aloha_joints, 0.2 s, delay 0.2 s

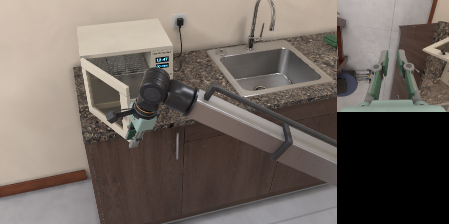R joints -67 115 230 245 -6 -95 144, 430 840 305, 23 27 -94, 95 16 28, 18. Torso joints 539. Base. Camera -340 959 1007, 76 -23 -61, -29 -96 0
[-1.174, 2.011, 0.230, 0.245, -0.111, -1.666, 2.511, 0.19, 0.539, 0.000, 0.000, 0.000]

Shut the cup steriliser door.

[-1.102, 1.967, 0.215, 0.229, -0.232, -1.337, 2.660, 0.00, 0.539, 0.000, 0.000, 0.000]
